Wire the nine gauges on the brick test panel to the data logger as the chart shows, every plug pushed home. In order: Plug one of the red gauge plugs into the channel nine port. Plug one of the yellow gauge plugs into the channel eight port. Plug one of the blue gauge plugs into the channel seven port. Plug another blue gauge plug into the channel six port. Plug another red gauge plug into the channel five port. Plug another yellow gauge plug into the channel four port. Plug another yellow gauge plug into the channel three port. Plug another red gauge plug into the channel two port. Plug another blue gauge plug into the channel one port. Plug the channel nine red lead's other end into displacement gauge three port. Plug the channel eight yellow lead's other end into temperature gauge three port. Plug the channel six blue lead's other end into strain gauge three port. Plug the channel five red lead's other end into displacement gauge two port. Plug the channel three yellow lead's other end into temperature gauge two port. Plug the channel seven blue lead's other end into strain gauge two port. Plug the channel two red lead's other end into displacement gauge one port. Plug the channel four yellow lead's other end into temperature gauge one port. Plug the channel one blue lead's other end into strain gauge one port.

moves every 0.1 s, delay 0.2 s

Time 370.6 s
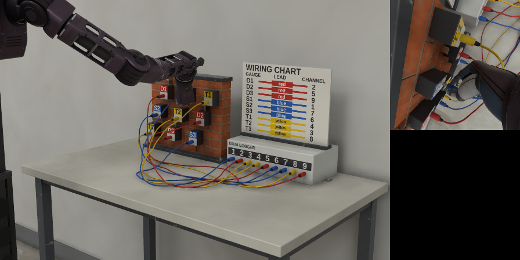C513 R487594757464535586536591479001t512530604i516549605m506538552r492536547l481535543e452557670

Ri505475487
R498499502t502512496i502487495
R498499500t500499500i501500500
R498499499t500497500i500502500
Rt500496500i500503500
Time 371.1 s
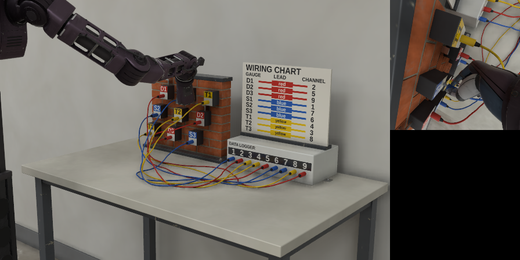C513 R487594757464535587537591479001t513530604i513549605m506538552r492536547l481535543e452556670

R498500499t500496500i500503500
hold
R496500497500503500500
R491501493500507500500m500499504r500499501l500500501
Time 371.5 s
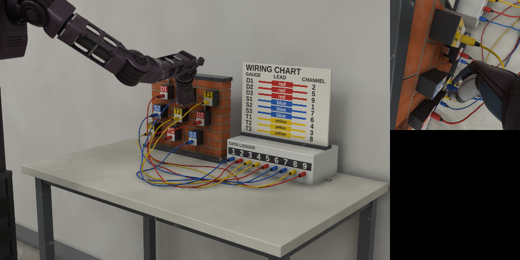C513 R487594757464535587537591479007t513526604i513553606m506538552r492536547l481535543e452557669

R487502489500511500500i499501500m500499507r500498505l501498505
R485502487501512500500m500499507r500499504l500499503
R488501490501510500500m500500505r500499506l501498503
R492500495m500500503l501499502
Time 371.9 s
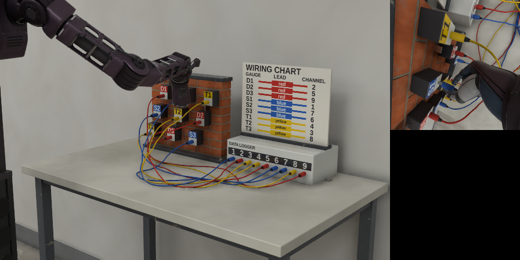C513 R484595754473535590534591475008t513525604i513554606m506536557r492534550l482533545e452559664

R497500499r500500504l501499502
Rm499500502r500500502
Rt500503501i501494500l500501502
hold
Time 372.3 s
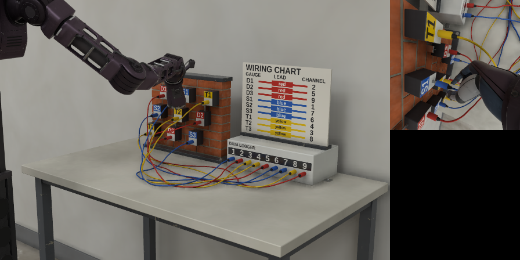C513 R482595752479534592532591474008t513525604i513555606m506536561r492534555l483532548e450561659

Rt500504500i501493500
Rt500506500i501494500
R499500500t500506500i501494500
Rt499503500i500494499
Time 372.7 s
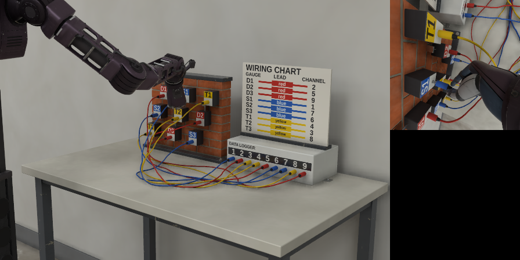C513 R482595752479534592532591474002t513528605i514548606m505536562r492534555l482533550e450561659

Rt500507498i501492498
Rt501515495i502485494m501500498r500500498l500500498
Rt502521492i504480491m501500497
Rt502521492i504480491r500500497
R500499502i504480491m500500497l501500498
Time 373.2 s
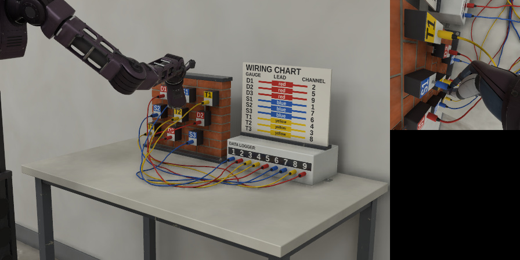C513 R482595752479534592532591474000t513530605i514544606m505536562r492534555l482533549e450561659

R502498504t502521491m500500497r500500498
R504498507t502522491i504479490r500500498l501500498
R505498509m500500497r500500498l500500498
R506499510r500500498
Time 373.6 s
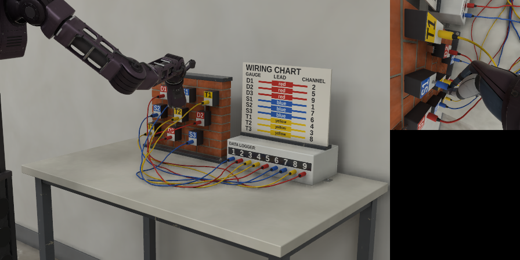C513 R482595753479534592532591474000t512530605i514544606m506536558r492534552l483533547e450561660

R507499511m500500497r500500498l500500498
R508499513
R509499515
R506500513m500501499r499501499l500501499
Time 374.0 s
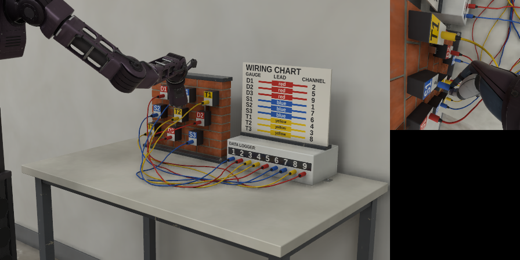C513 R484595753478535591532591473000t508531604i514545606m506536555r492534550l482533545e451561662

hold
R503499509
hold
Rr500501499l500501499
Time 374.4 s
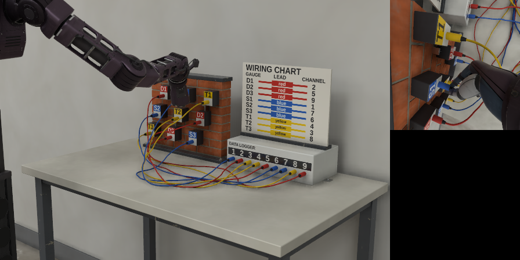C513 R485595755478535591532591473000t508531604i514545606m506537553r492534548l482534543e451560665

R503499508l500501500
R500499503t506515495i503486494m500500502r500500501l500500501
R498499498t505502498i500500498m500500505r500499505l500499502e502499489
R498499498t504493500i499511500m500501506l501498505
Rt501492499i496512499m500500505l500499503
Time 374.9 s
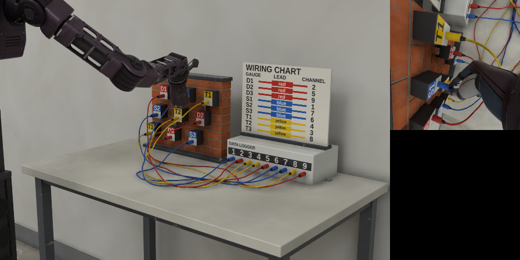C513 R485595755478535591532591473000t511530605i518545606m506537554r492535548l482535544e451560665

R499498496t501492500i496511499m500500504r500500502
R499495492t500496500i498504499m500499503r500500502l500500501
R500493485t500499500i499500500
R501492480r500500502l500500501
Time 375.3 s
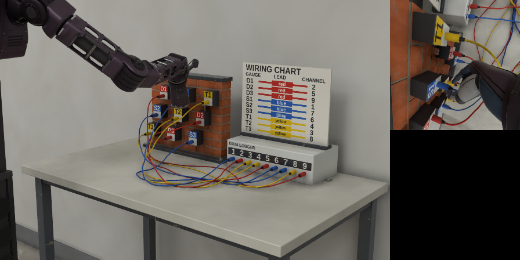C513 R485595754479534592532591474012t513522604i513557605m506537561r492534553l482533547e451560662

R501490472l500500501
R500487465l500500501
R497486461l500500501
R495486460
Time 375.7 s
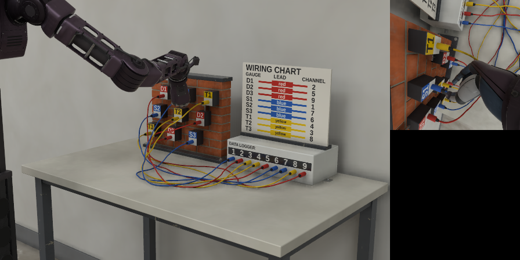C513 R486592746479534592532591474012t513522604i513556605m506537562r492534555l482533548e453559655

R492486461l501500501
R490486461
R489486462
R488487463
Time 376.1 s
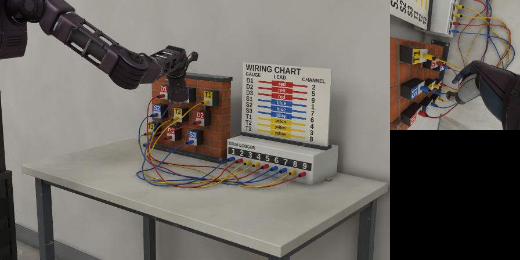C513 R485587730479534592533591474011t513522604i513556605m506537562r492534555l482533550e454555638

R488488465
R488490468
R490492475
R493495483
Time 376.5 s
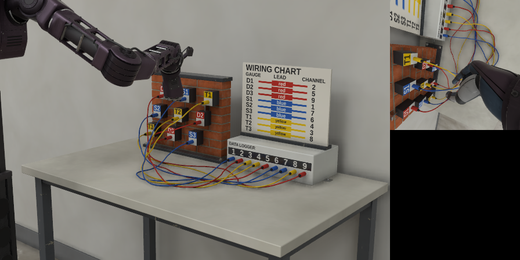C513 R481582716479534592533591474011t513522604i513556605m506537562r492534555l482533550e451551624

R496497492e497497492
hold
hold
hold
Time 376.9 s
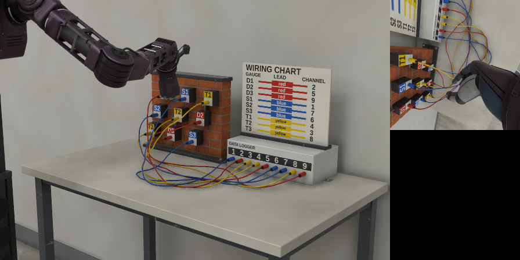C513 R479580710479534592532591474011t513522604i513556605m506537562r492534555l482533550e448551617

hold
hold
R499500501
hold
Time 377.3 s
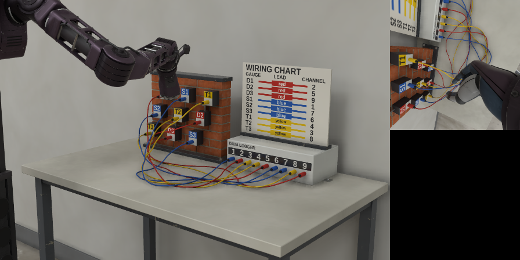C513 R479580710479534592532591474011t513522604i513556605m506537562r492534555l482533550e448550616

hold
hold
hold
hold
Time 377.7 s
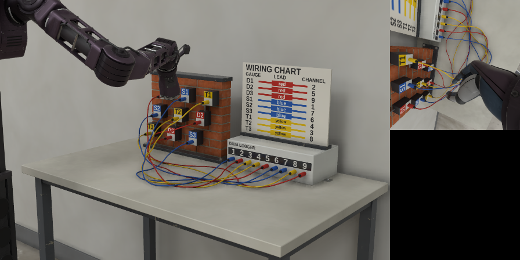C513 R479580710479534592532591474011t513522604i513556605m506537562r492534555l482533550e448550616

hold
hold
hold
hold
hold
hold
hold
hold
hold
R499500501
done
